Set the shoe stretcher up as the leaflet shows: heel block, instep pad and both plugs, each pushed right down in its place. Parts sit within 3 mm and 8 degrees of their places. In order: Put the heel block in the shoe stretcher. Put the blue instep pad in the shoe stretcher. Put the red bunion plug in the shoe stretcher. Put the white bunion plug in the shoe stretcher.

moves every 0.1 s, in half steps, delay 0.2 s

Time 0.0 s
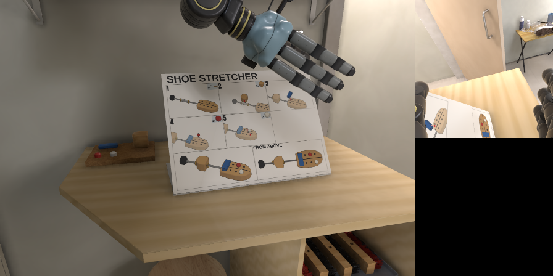C518 R562509397588546512501524403152t500408676i530590678m500590678r470590678e475365393

hold
Ri500503499r500503499
Ri500513494r500513494
Ri500520490r500520490
Ri500528483r500528483
Ri500522485r500522485
Ri500512491r500512491
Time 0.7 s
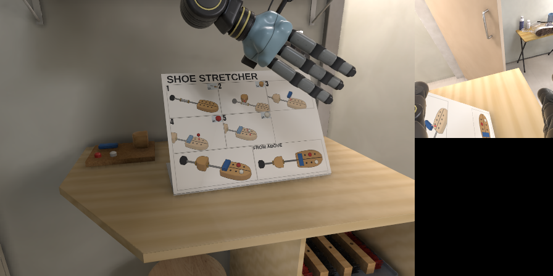C518 R562509397588546512501524403152t500408676i530611668m500590678r470611668e475365393

Ri500506495r500506495
hold
hold
B496500501
B484500503
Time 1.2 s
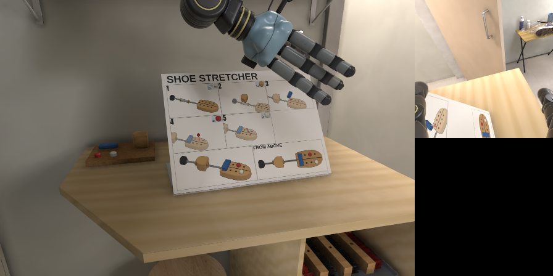C518 R562509397588546512501524403152t500407676i530623658m500590678r470623658e475365393

B469500505
B454500507
B444500509
B439499511
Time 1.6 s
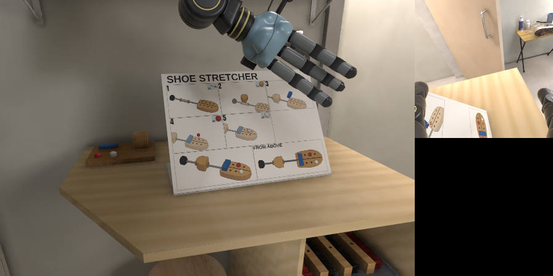C518 R561509392588546512501524403152t500407676i530623658m500590678r470623658e474365387

B439499511
B444499509
B454500506
B468500504
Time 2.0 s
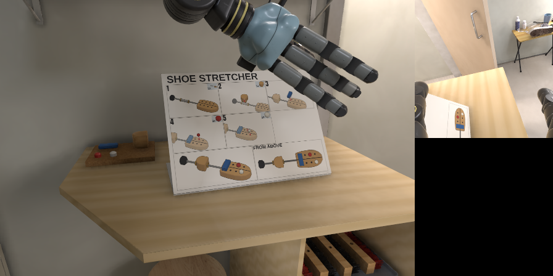C518 R556509372588546515504524403152t500407676i530623658m500590678r470623658e470365365

B484500502
hold
hold
hold
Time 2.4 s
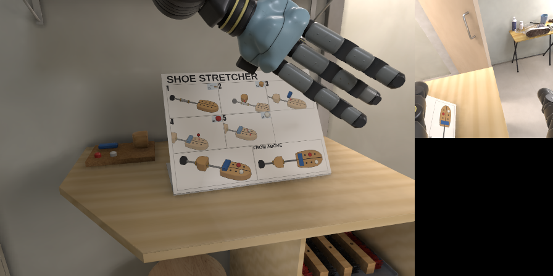C518 R555509359587546517506524403152t500407676i530623658m500590678r470623658e468365351

hold
hold
hold
hold
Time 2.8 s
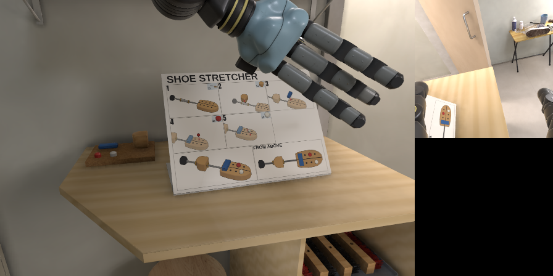C518 R554509359587546516506524403152t500407676i530623658m500590678r470623658e468365351

R500504500
R500512500e500514500
R500524500e499524498
R499536498e499536498
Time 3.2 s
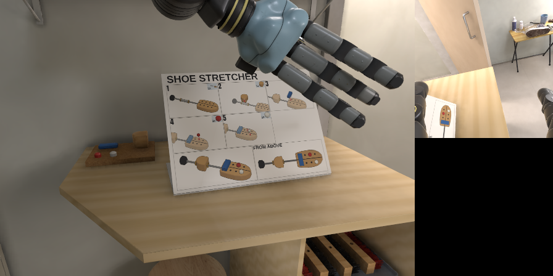C518 R554509359587546516506524403152t500407676i530623658m500590678r470623658e468365352

R499542498e500544500
R500552500e501552504
R501558502e502558506
R500556500e502556506
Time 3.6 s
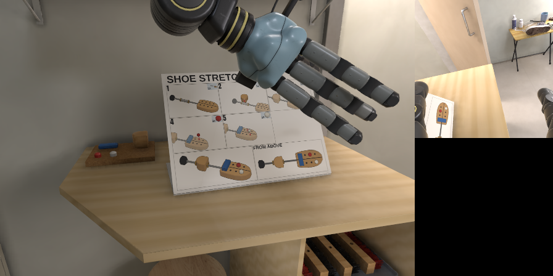C518 R554516359587546516506524403152t500407676i530623658m500590678r470623658e468371352

R499546498e501546502
R499542498e500542500
R500540500e499540498
R500544500e500544500
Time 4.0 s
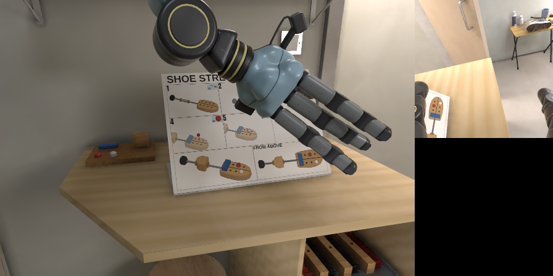C518 R554527359588546516506524403152t500407676i530623658m500590678r470623658e469382353

R500542500e500542500
R500542500e500542500
R500540500e499540498
R500544500e499544498
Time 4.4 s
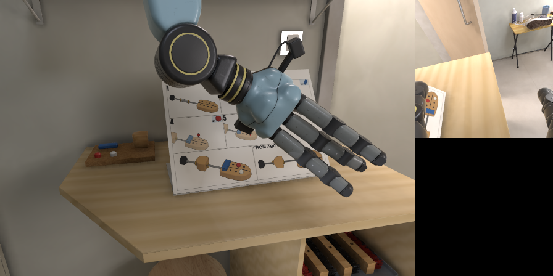C518 R554535359588546516506524403152t500407676i530623658m500590678r470623658e469391353

R500546500e500546500
R500546500e500546500
R500544500e500544500
R499544498e500544500
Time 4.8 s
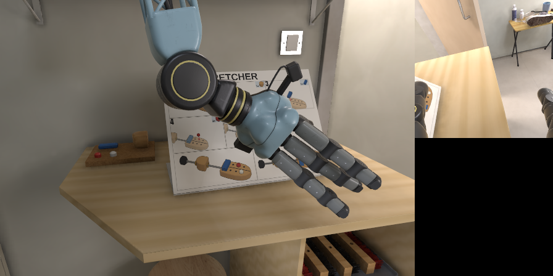C518 R554544359587546516506524403152t500407676i530623658m500590678r470623658e468400352

R500542500e500544500
R500542500e499542498
R500546500e500546500
R500546500e500546500
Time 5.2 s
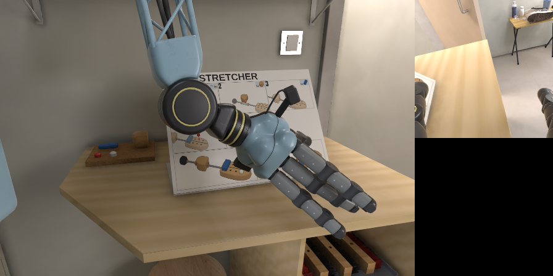C518 R554553359588546516506524403152t500407676i530623658m500590678r470623658e468408353

R500544500e500544500
R500540500e499540498
R499532498e498532492
R500520500e498520492
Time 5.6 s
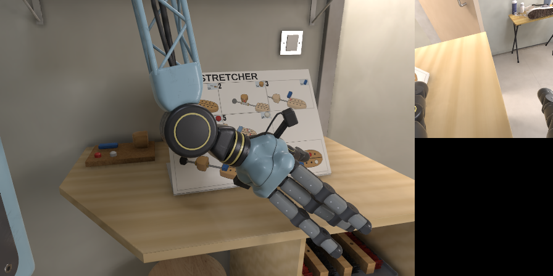C518 R555563359588546516506524403152t500407676i530623658m500590678r470623658e468419352

R500508500
hold
R500502500
hold
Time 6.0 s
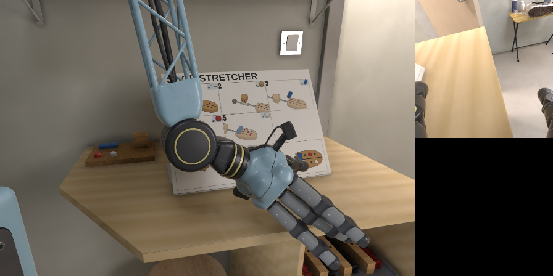C518 R554566359588546516506524403152t500407676i530623658m500590678r470623658e468422351

hold
hold
R504486505497496503500t500503500m500497500
R508470512492490509500t500506500m500494500
R514448519488486514500t500509500m500491500
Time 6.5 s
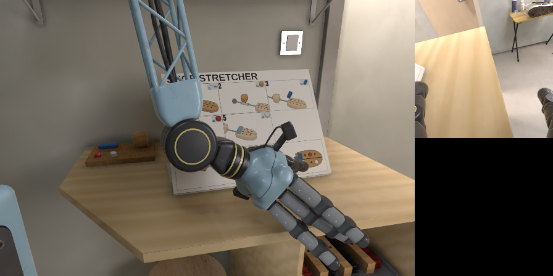C518 R554566359587546516506524403152t500407676i530623658m500590678r470623658e468422351

R516436524487482519500t500510500m500490500
R513424529485478521500t500510499m500490499e495398416
R509418531484476524500t500509499m500490499e489400407
R498410534485474526500t500507500m500490500e483400401
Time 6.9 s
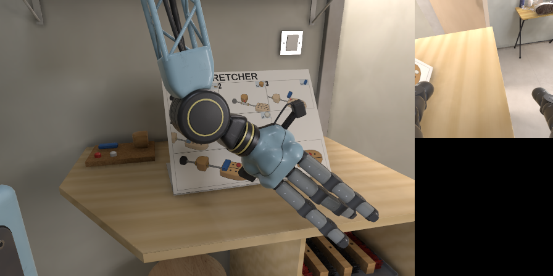C518 R556558363582554520512518402140t500417676i530623658m500580679r470623658e469409342

R490404535485474526500t500506500m500490500e477406398
R477404534489474524500t500506500m500489500e463418405
R460408533490476522500t500507500m500488500e451432413
R447422526493480519500t500508499m500488500
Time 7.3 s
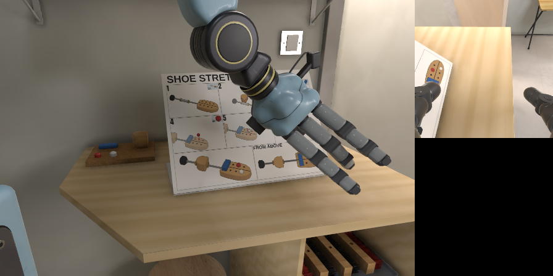C518 R556539370566570527529510405116t500427676i530623658m500566678r470623658e464386319

R444436521496486516500t500508499m500488500
R446456516499490511500t500509500m500495500
R448466516500492506500t500509500m500495500
R450472509502494506500t500509500
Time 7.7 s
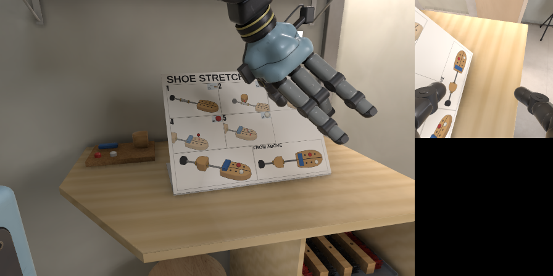C518 R545524375553578532540510409093t500436676i530623658m500552678r470623658e451378308

R448474509501494504500t500510500m500498500
R446478508501496504500t500501500i500501499m500493499r500501499
R440482508501496504500t500499500m500499500
R437482507501496504500t500502500m500501500
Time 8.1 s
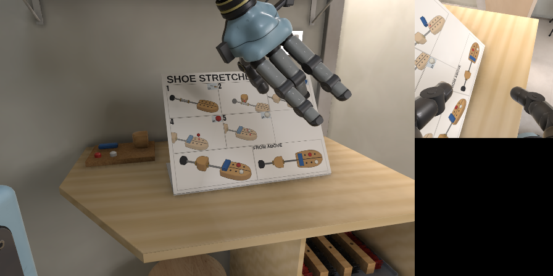C518 R536519377549580535543512411082t500444676i530623658m500549678r470623658e443377304

R437484506501496502500m500498500
R433488508501496502500t500511499i500499501m500486498r500499501
R430490511t500502500i500502498m500501500r500502498
R428492509502498501500t500501500
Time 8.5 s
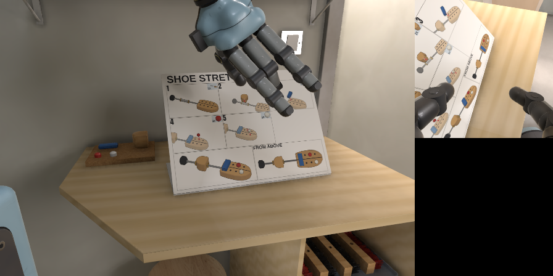C518 R522515379546581537546514412076t500447676i530623659m500546678r470623659e426377300

R424494510m500509501
R418498512i500503497r500503497
R411500516e392538489
R402504521i500504496r500504496e383548487
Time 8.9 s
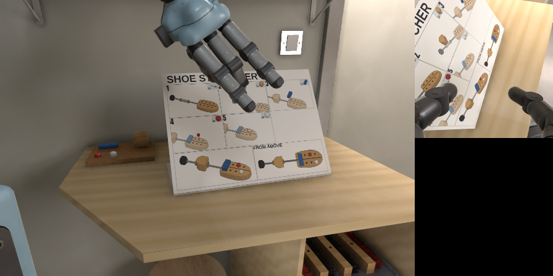C518 R509513380545581539546516413074t500449676i530622660m500547678r470622660e415379297

R395508526499500498500
R392514530
R394518536499500496500
R405522539497502497500
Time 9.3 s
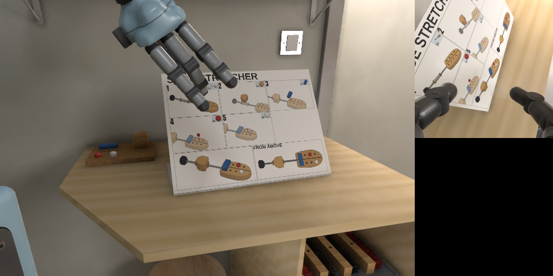C518 R491514384545581538546516413075t500449676i530622659m500548678r470622659e391388295

R411528546
R412532556497502497500
R417538565497502497500
R420542574495502497500
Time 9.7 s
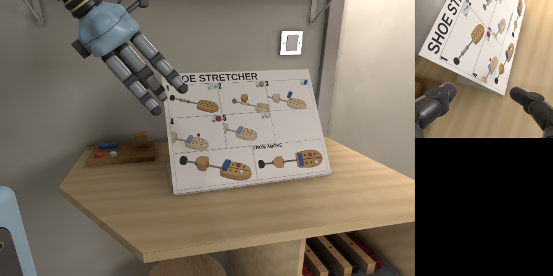C518 R470518391547580537546513412075t500449676i530622659m500548678r470622659e366408293

R429548582495504497500
R441552589494504495500
R451554592496504495500
R460554596497504497500
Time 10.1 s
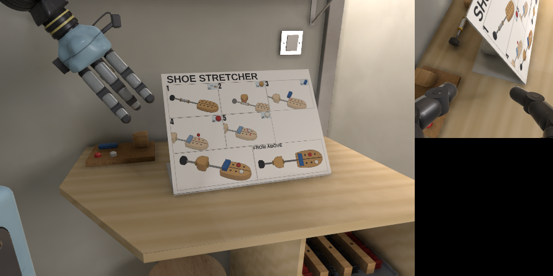C518 R453527407551580532543509410076t500449676i530622659m500548678r470622659e349438300

R471554597497504497500
R479552596497502497500
R486550592499502496500
R493544586501502498500
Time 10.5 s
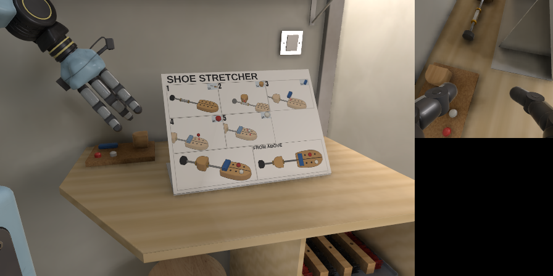C518 R446537424555579528540505409076t500449676i530622659m500548678r470622659e348453310

R498540576501502498500
R500534569499502498500
R502528556
R504522547502500499500
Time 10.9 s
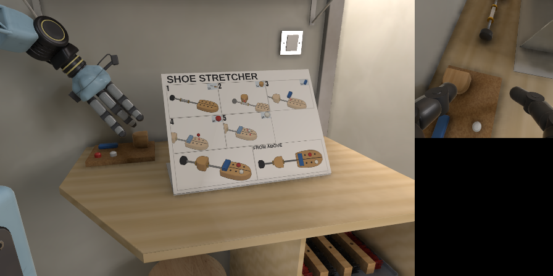C518 R443546441558578526538502407076t500449676i530622659m500548678r470622659e353469322

R503518537502500499500
R502514527
R501508516
hold
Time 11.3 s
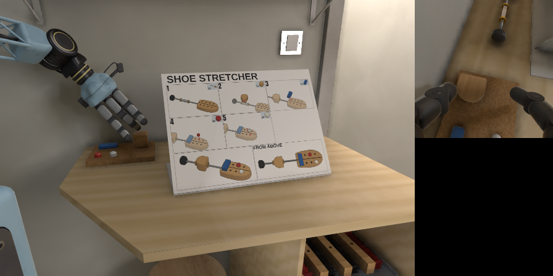C518 R443552452559577524537501407076t500449676i530622659m500548678r470622659e359477330

hold
R500500500
hold
R503504503
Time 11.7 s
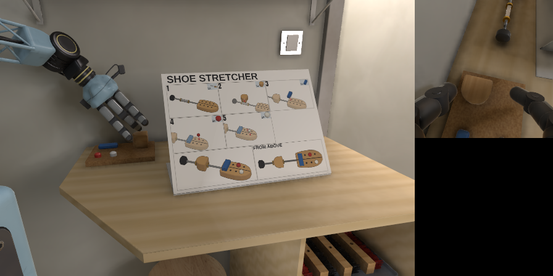C518 R443552453559577525537502407076t500449676i530622659m500548678r470622659e359477331

R509514510
R515526516
R518536519
R516540518
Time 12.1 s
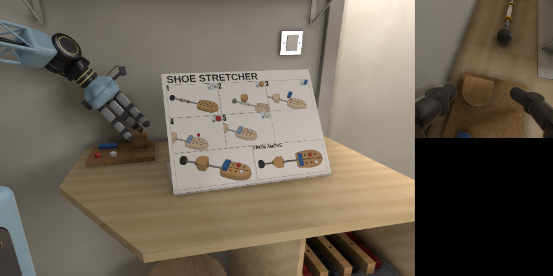C518 R444554454559577525537502407076t500449676i530622659m500548678r470622659e360478332

R512540511
R506534506
R502524501
R502516501
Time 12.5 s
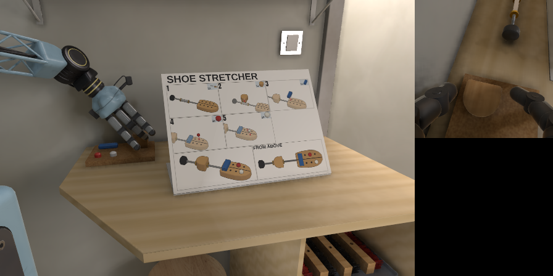C518 R447562458559577525537502407076t500449676i530622659m500548678r470622659e363483336

R500508500
hold
hold
hold
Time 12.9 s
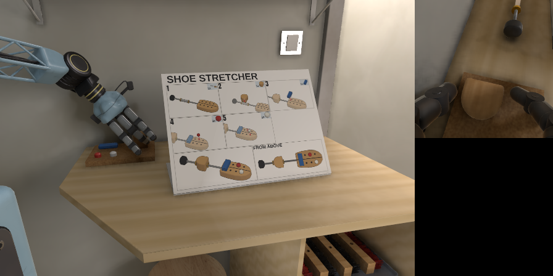C518 R447565458559577525537502407076t500449676i530622659m500548678r470622659e364486336

Rt500506500m500494500
Rt500510500m500494501
Rm500495502
Rm500495502
Rm500495502
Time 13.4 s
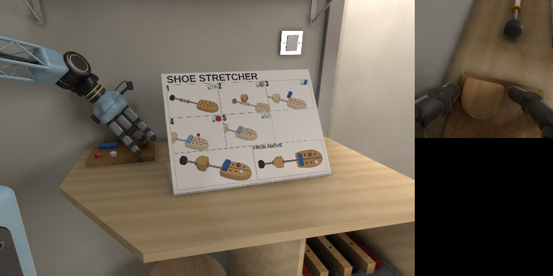C518 R447565458559577525537502407065t500455676i530622659m500544678r470622659e364486336

Rm500494501
Rm500493501
Rm500493500
Rm500493500
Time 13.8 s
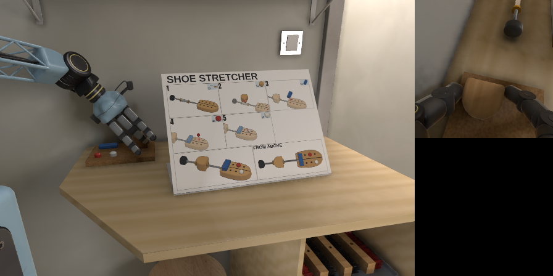C518 R447565458559577525537502407057t500459676i530622659m500538681r470622659e364486336

Rt500502500m500492500
Rt500503500
Rt500505500
Rt500506499
R501494502t500507499
R502484501
R504472501
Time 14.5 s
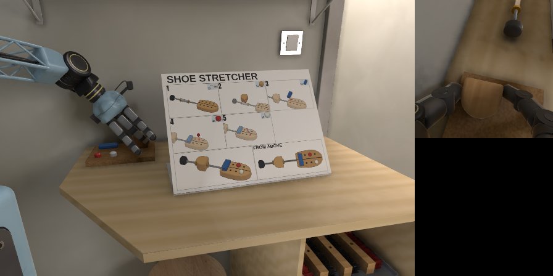C518 R447565458559577525537502407054t500458676i530622659m500536682r470622659e364485336

R506464498
R518462497
R539462497
R565468495
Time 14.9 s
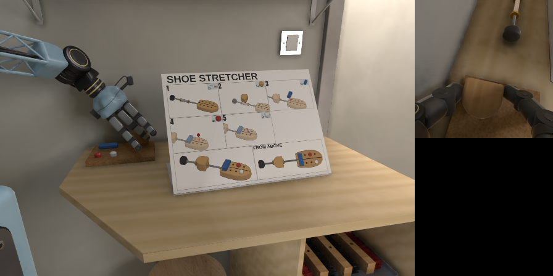C518 R448559458559577525537502407054t500459676i530622659m500536682r470622659e364481336

R586476493
R601484496
R610484513
R613490522500502500500
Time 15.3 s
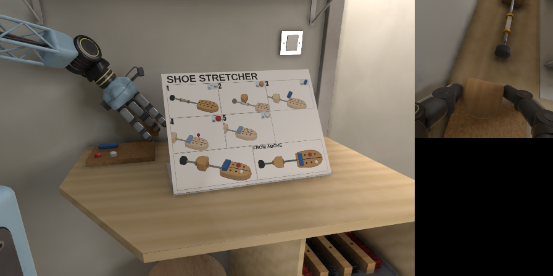C518 R459554457559577525537502407054t500459676i530622659m500536682r470622659e367477339

R608496526
R599502518
R591506510
R581510505502500499500
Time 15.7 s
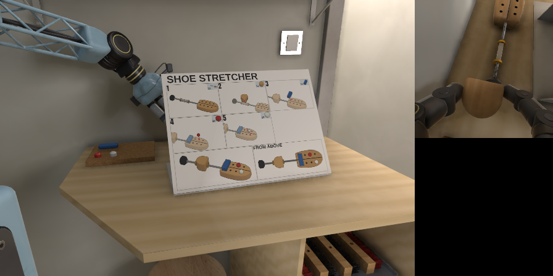C518 R481552461559577524536501407054t500460676i530622659m500536682r470622659e379475348

R571512501
R561514496
R555512494
R544512493
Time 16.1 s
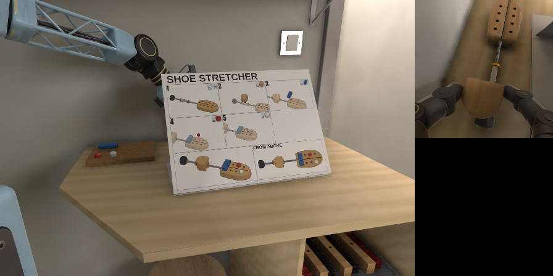C518 R497554462559577524536502407054t500460676i530622659m500536682r470622659e390475355

R536510493
R522506496
R510502497
hold
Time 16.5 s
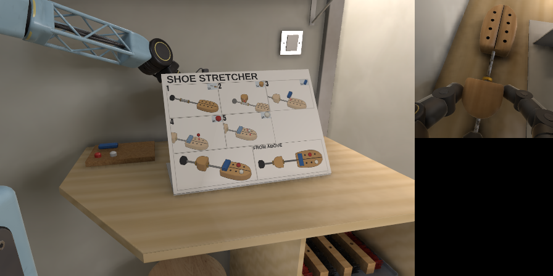C518 R507557461559577524536502407054t500460676i530622659m500536682r470622659e395474357

hold
hold
R502500499
R504504501502500493500
R506508500502500487500
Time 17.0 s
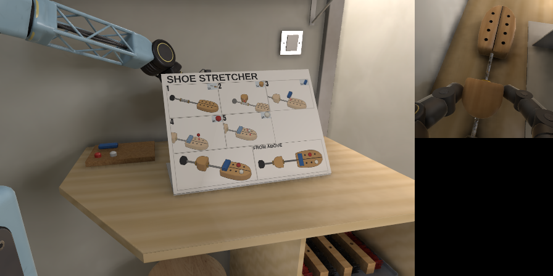C518 R508557461559577525536502407054t500460676i530622659m500536682r470622659e396474358

R505510503503502482500
R505510503503502482500
R505510503504500484500
R504510501503500489500
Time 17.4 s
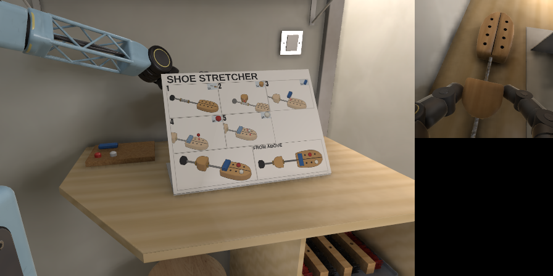C518 R510559461567570525535500406054t500460676i530622659m500536682r470622659e392484357

R504510499502500493500
R502512499
R498512499
R496510499
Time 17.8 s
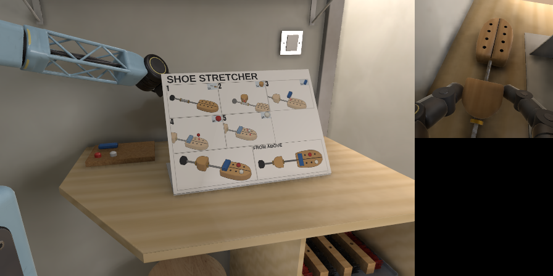C518 R511560461570566526535499407054t500460676i530622659m500536682r470622659e390489356

R491506498
R491504498
R493502498499500504500
R499504498497500511500
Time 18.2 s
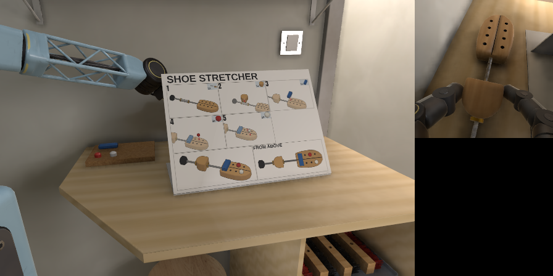C518 R509562461570566526536500407054t500460676i530622659m500536682r470622659e389491355

R506504500496500516500
R509506502496500516500
R509508502498500515500e534456515
R506508500498500513500
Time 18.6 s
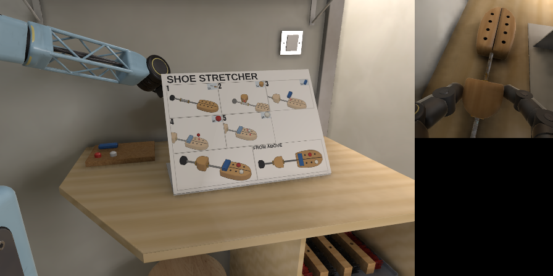C518 R509564461566571525535500407053t500460676i530622659m500536682r470622659e392486357

R506508500499500511500
R504510501
R502510501
R502512499
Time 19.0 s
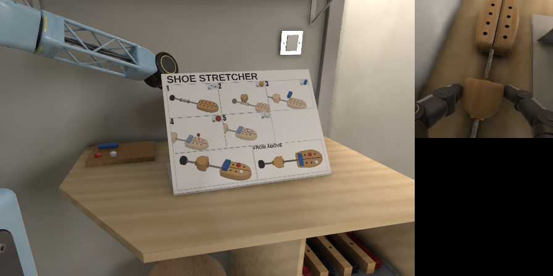C518 R510566461560576524535502406053t500460676i530622659m500536682r470622659e398480359

R502512499
R500514500
R500512500
R500512500
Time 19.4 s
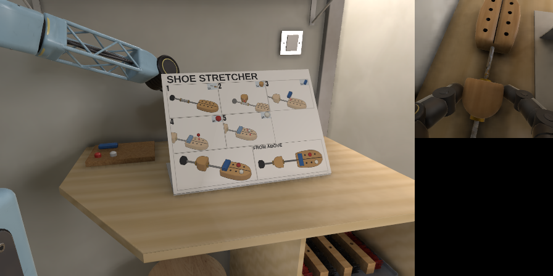C518 R511568461560577524535502406053t500460676i530622659m500536682r470622659e399480360

hold
hold
hold
hold
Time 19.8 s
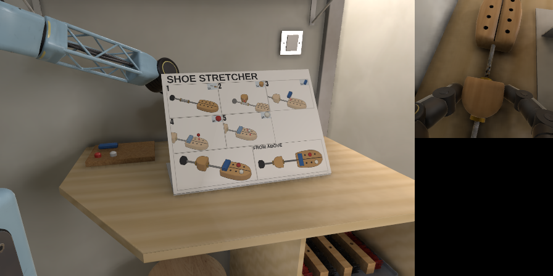C518 R511569462560576524535502406053t500460676i530622659m500536682r470622659e399482360

R502506499
R502508499
R502510499
R502508499
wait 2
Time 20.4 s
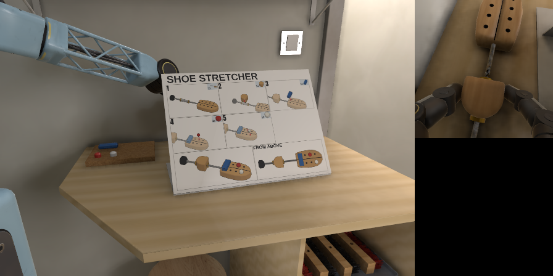C518 R511570462560576524535502406053t500460676i530622659m500536682r470622659e399482360

Rt500488500i500501499m500510500r500501499
Rt500481500m500512501
R502504499t500479501m500512501
Rt500487499m500509499
Rt500498499m500505498
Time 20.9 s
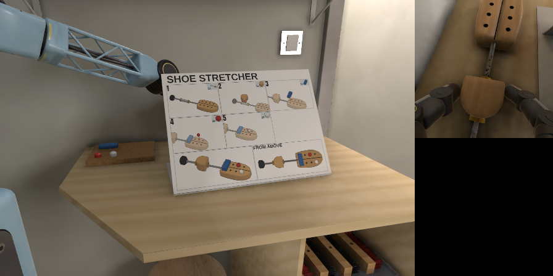C518 R511571462560577524535502406073t500448676i530621661m500545683r470621661e399483360

Rt500503499m500505498
Rt500504500m500505498
Rt500503500m500505498
Rm500505497
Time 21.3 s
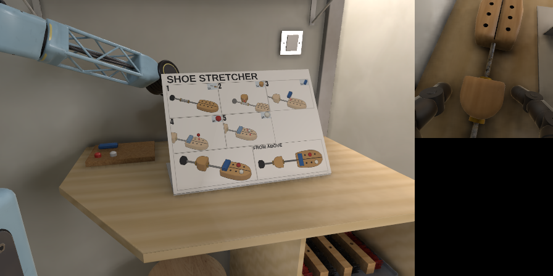C518 R511571461560577524535502406086t500443676i530620661m500552681r470620661e399483360

Rm500504498
Rm500503499
hold
hold
